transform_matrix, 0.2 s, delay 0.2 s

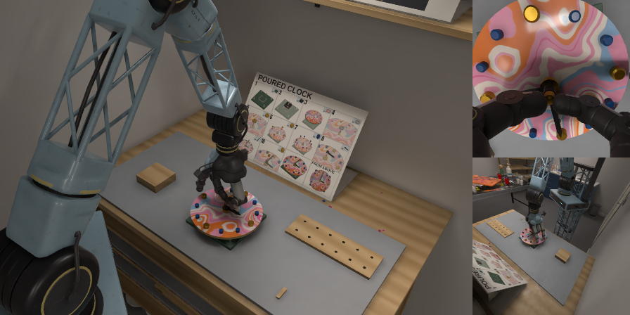R 511 331 950, 0 0 -100, -23 97 0, 5, tips 0 -17 159, 30 95 176, 0 12 161, -30 95 176. Camera 164 -515 1778, 32 74 -59, 92 -39 2
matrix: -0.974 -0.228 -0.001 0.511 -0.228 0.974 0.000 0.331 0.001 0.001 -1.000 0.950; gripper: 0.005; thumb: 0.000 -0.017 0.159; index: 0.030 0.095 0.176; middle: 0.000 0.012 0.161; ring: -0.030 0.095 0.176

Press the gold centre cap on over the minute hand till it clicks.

matrix: -0.974 -0.228 -0.001 0.510 -0.228 0.974 0.000 0.331 0.001 0.001 -1.000 0.938; gripper: 0.000; thumb: 0.000 -0.005 0.151; index: 0.030 0.096 0.176; middle: 0.000 -0.007 0.149
